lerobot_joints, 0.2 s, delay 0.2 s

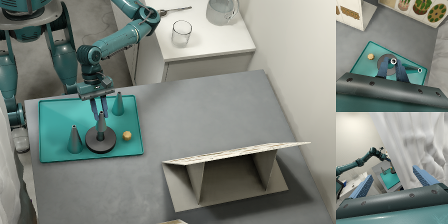R joints -14 42 47 123 -57 73 -35, 358 -324 290, 57 82 -7, 80 -57 -17, 110. L joints 75 32 -70 97 -133 87 63, 589 131 164, 57 3 -82, 5 -100 0, 21. Torso joints 380. Base. Camera 1453 -144 1530, -49 30 -82, 35 93 13
{"right_j1.pos": -13.8, "right_j2.pos": 41.8, "right_j3.pos": 47.5, "right_j4.pos": 122.6, "right_j5.pos": -57.0, "right_j6.pos": 72.9, "right_j7.pos": -34.7, "right_grip.pos": 100, "left_j1.pos": 74.9, "left_j2.pos": 31.5, "left_j3.pos": -70.2, "left_j4.pos": 97.4, "left_j5.pos": -133.1, "left_j6.pos": 87.3, "left_j7.pos": 62.5, "left_grip.pos": 19, "t1.pos": 380.0, "forward.pos": 0.0, "left.pos": 0.0, "turn_left.pos": 0.0}

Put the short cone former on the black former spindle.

{"right_j1.pos": -13.8, "right_j2.pos": 41.8, "right_j3.pos": 47.4, "right_j4.pos": 122.6, "right_j5.pos": -57.0, "right_j6.pos": 72.9, "right_j7.pos": -34.7, "right_grip.pos": 100, "left_j1.pos": 71.6, "left_j2.pos": 31.7, "left_j3.pos": -71.9, "left_j4.pos": 97.0, "left_j5.pos": -136.2, "left_j6.pos": 84.0, "left_j7.pos": 63.6, "left_grip.pos": 10, "t1.pos": 380.0, "forward.pos": -0.1, "left.pos": 0.1, "turn_left.pos": 0.0}
